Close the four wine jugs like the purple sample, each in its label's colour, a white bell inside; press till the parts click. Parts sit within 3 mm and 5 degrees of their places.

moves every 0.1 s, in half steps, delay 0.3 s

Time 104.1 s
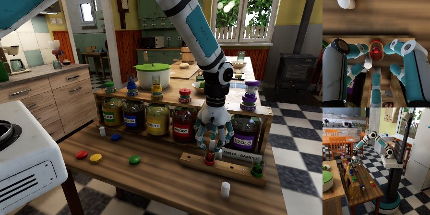C523 R544589382500600500478500598058t500463646i535489646m522530647r479530646l465489646e482454345

R500550500t500504500i496501500m497496500r503496500l504501500
R499540497t500504500i496501500m497497500r503496500l504501500
R499524497t500504500i496502500m497496500r503496500l504501500
R498512499t500504500i496502500m497496500r503496500l504501500
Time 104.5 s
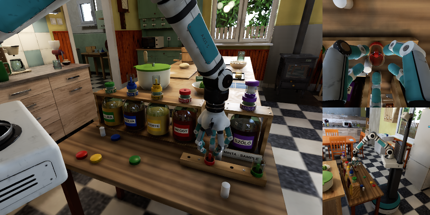C523 R544595382500600500478500598050t500467646i532489646m519526646r481527647l468490646e484458346

R498504499t500504500i496502500m497496500r503496500l504502500
Rt500504500i496501500m497496500r503496500l504502500
Rt500504500i496501500m497496500r503496500l504502500
Rt500499500i495501500m500500499r500499500l504501500
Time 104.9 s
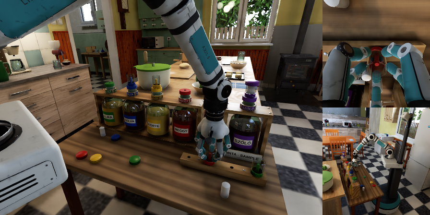C523 R544602382500600500478500598039t500472646i528491646m516522647r484522647l473491646e486462347

Rt500507497i491503496m494491495r506491495l509503496
Rt500522488i472509482m482475481r518475480l528509482
Rt500533477i459513464m474464464r527464463l541513464
Rt500536473i456514458m472462457r528462457l544515458
